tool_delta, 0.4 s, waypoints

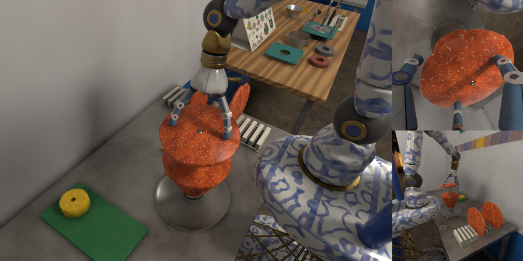R 50 451 485, -6 97 -22, -27 -23 -93, 142, tips 0 -79 146, 69 40 146, -69 40 147. Base. Camera 767, 5 71 70, 100 -7 0

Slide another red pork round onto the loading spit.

R500496513t500500500i500499501m500500500
